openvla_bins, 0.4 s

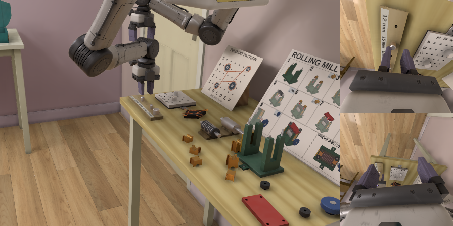R -123 -334 1582, -6 92 39, 69 -25 68, 94. L -97 -88 1423, -6 92 39, 90 -13 42, 26. Base. Camera 1342, 6 -92 -39

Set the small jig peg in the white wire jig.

128 128 128 128 128 128 255 121 129 127 128 128 128 69 128 128 128
